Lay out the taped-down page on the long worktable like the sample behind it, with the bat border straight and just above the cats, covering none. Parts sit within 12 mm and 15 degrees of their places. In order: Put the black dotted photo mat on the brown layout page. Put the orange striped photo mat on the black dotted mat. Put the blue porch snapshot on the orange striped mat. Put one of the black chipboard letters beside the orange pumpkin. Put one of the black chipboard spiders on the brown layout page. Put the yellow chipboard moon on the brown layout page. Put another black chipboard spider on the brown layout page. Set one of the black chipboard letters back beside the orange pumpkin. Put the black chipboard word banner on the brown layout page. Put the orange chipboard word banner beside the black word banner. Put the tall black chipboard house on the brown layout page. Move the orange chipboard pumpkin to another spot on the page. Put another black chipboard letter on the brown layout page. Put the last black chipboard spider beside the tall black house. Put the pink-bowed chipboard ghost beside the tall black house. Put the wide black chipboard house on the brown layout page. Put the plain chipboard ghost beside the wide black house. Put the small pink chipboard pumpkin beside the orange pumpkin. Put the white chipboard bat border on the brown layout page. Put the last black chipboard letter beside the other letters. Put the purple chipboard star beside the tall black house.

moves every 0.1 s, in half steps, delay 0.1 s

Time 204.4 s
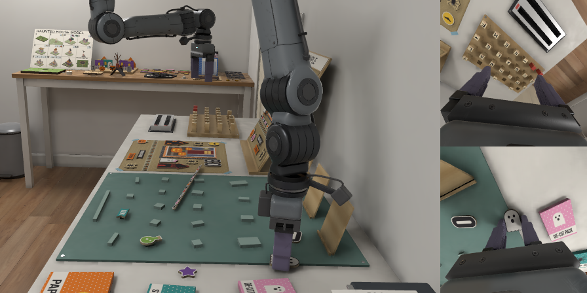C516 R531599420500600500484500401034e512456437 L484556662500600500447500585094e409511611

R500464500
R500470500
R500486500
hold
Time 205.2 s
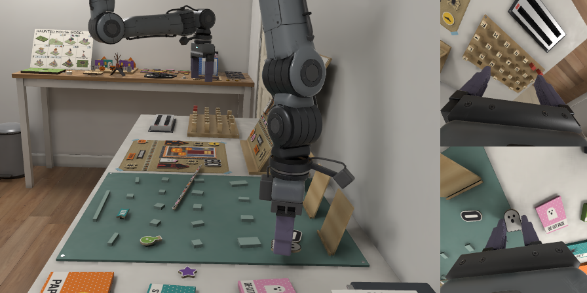C516 R531592420500600500484500401034e513450435 L484556662500600500447500585094e409511611

R477490558
R467494584500498500500
R461498604500496500500
R459500612500496500500
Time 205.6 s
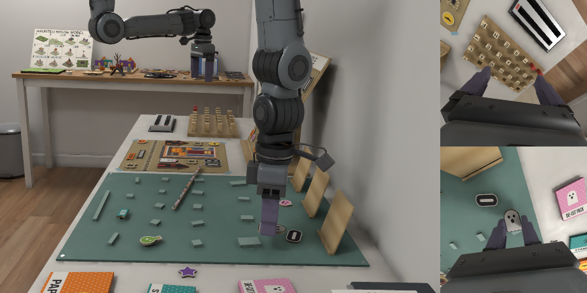C516 R525591435500600500485500401034e514446434 L484556662500600500447500585094e409511611

R459500613
R457500613500498500500
R456500614500496500500
R456500614502496501500e507534517
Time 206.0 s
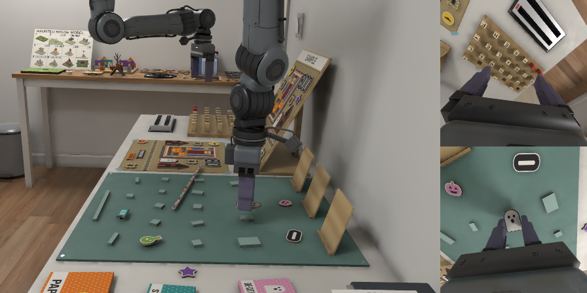C516 R516590460500600500487500401034e514448435 L484556662500600500447500585094e409511611

R459500613502496501500
R459500612
R457502613500498500500
R457502613500496500500
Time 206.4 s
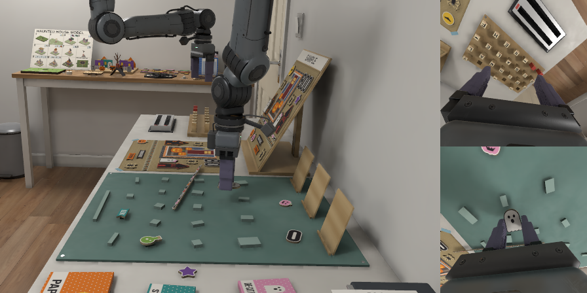C516 R506590485500600500490500401034e516457439 L484556662500600500447500585094e409511611

R457500613
R457500613500496500500
R458500615500496500500
R457500613
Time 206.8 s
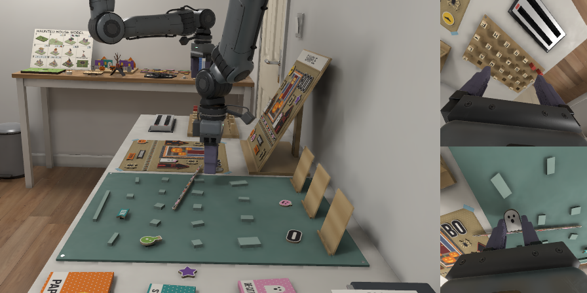C516 R497590511500600500493500400034e515471448 L484556662500600500447500585094e409511611

R457500613500496500500e494572578
R459500613
R459500613499496502500
R457500613
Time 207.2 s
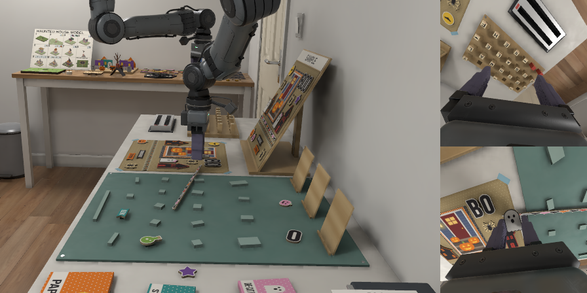C516 R487590536500600500495500400034e513488465 L484556662500600500447500585094e409511611

R457500613500498500500
R457500613501496498500
R457500613
R459500613500498500500
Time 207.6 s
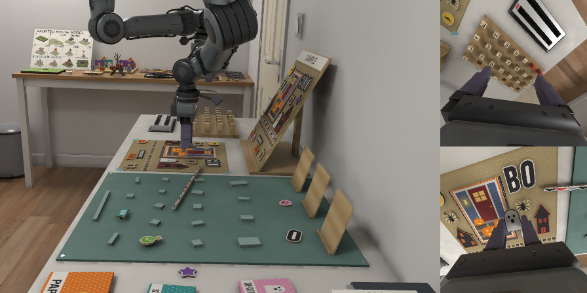C516 R477591562500600500498500400034e506501487 L484556662500600500447500585094e409511611

R459502613500496500500
R458506611500496500500
R459514605
R464520594500498500500
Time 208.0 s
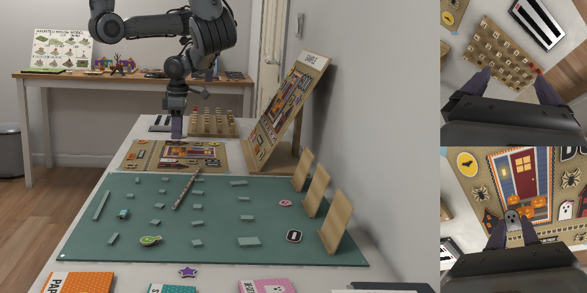C516 R468592587500600500500500400034e496506511 L484556662500600500447500585094e409511611

R476524566
R487526538
R495524515
R498518504
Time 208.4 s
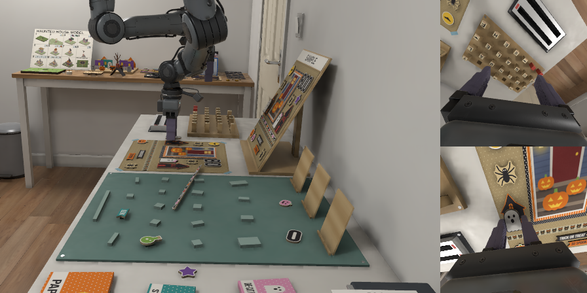C516 R463597600500600499501499400034e491504528 L484556662500600500447500585094e409511611

R500512500
R498508499500498500510
R500504500500498500506
hold
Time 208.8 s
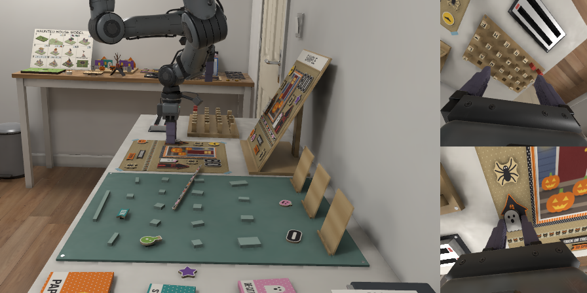C516 R463600600500600500502500400034e490504530 L484556662500600500447500585094e409511611

R501500498
hold
hold
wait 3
R500492500
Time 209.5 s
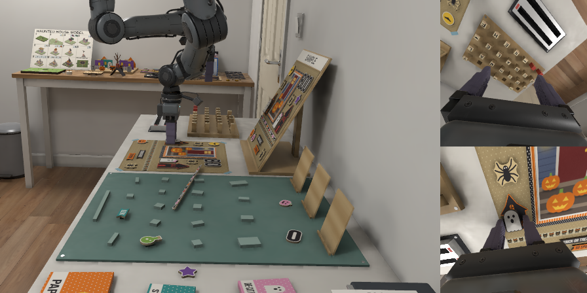C516 R463600600500600500502500400040e490504530 L484556662500600500447500585094e409511611

R501482498
R508474488
R517470475500498500500
R533470452500494500500
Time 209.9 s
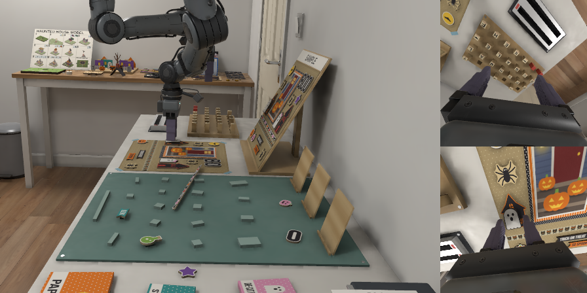C516 R464595598500600500502500400040e492505525 L484556662500600500447500585094e409511611

R547474429500492500500
R557486414500492500500
R562494408500492500500
R563498406500490500500
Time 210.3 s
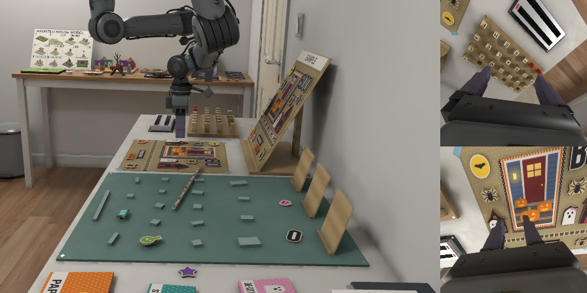C516 R473591585500600500507500400040e499505512 L484556662500600500447500585094e409511611

R563500406498490499500
R563502406498490499500
R563502406499490502500
R563500406499490502500
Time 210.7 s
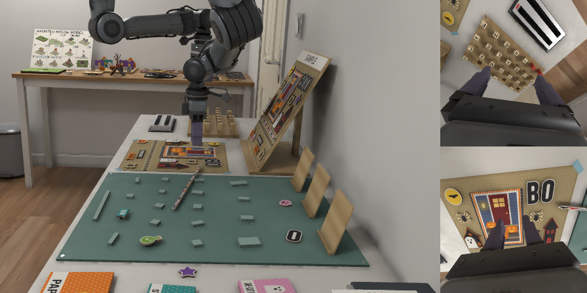C516 R487590564501600500515500401040e510500492 L484556662500600500447500585094e409511611

R562500408500490500500
R562502408500490500500
R563500406500490500500
R563500406500490500500
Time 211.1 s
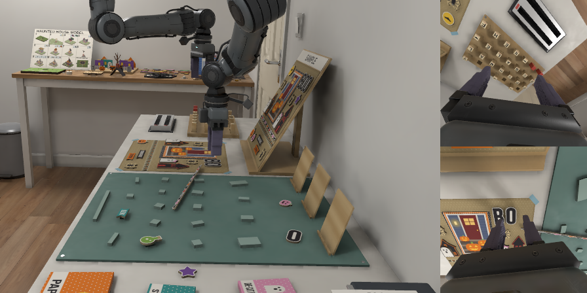C516 R503590540500600500523500403040e520486470 L484556662500600500447500585094e409511611

R563500406500490500500
R562500408500490500500
R562500408500492500500
R562500408500492500500
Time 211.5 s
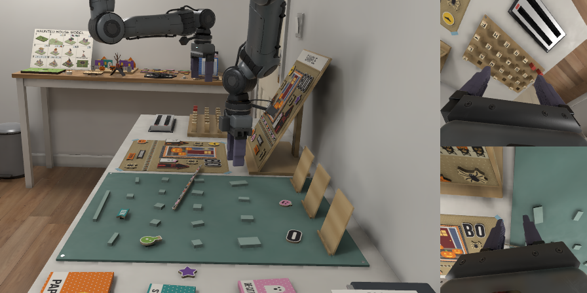C516 R515590522500600500530500405040e522476459 L484556662500600500447500585094e409511611

R563500406500490500500
R563502406500490500500
R562500408500490500500
R557500414500490500500
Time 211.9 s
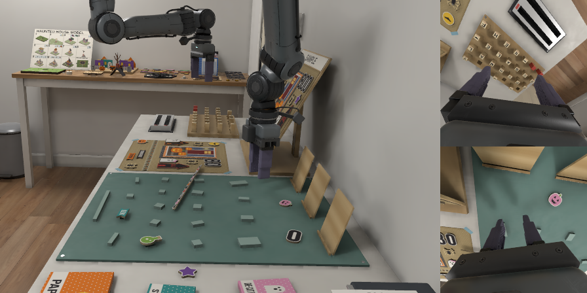C516 R530591501500600500537500407040e522465450 L484556662500600500447500585094e409511611

R552502423500492500500
R537508445
R523512467501498498500
R509510487
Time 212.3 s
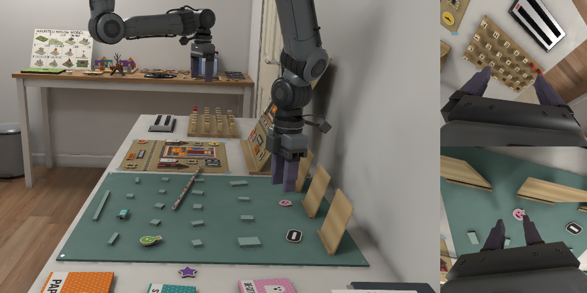C516 R541591484500600500542500409040e522459446 L484556662500600500447500585094e409511611

hold
hold
hold
hold
R500516500
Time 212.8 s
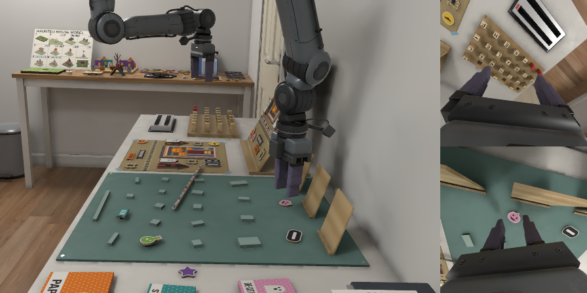C516 R542592483500600500543500410040e522460446 L484556662500600500447500585094e409511611

R500532500
R499532502499498502500
R500526500
R501516498
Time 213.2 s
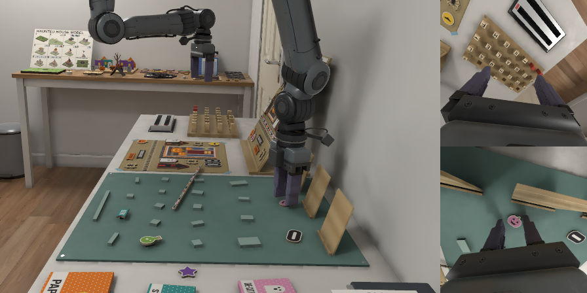C516 R542598483500600500543500410040e522464448 L484556662500600500447500585094e409511611

R498508499
hold
hold
R500500500500500500484
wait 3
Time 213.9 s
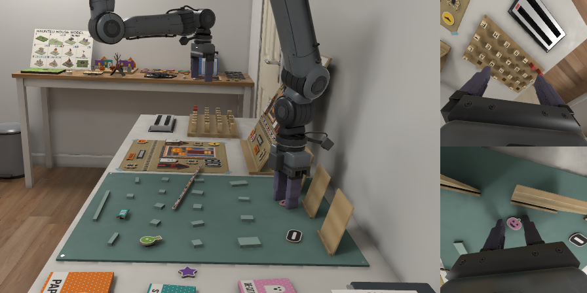C516 R542600483500600500543500410040e521466449 L484556662500600500447500585094e409511611

hold
hold
hold
hold
R500494500500500500495
